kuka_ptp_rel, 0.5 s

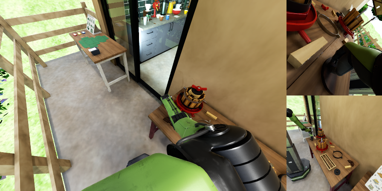R joints 23 20 41 -104 136, 339 -401 31, -15 13 -98, -89 -44 8, 12, tips 15 33 125, 24 60 125, 6 60 125, -10 41 59. Torso joints 875. Base. Head -23 53. Camera 119 -29 843, 56 -24 -80, -39 -92 0

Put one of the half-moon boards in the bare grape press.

PTP_REL {A1 0.10, A2 -0.01, A3 -0.23, A4 0.14, A5 -0.01}
GRIP(0.0)
SET_ring({ring_x 0.0, ring_y 0.8, ring_z -1.5})
SET_torso({t1 46.2})
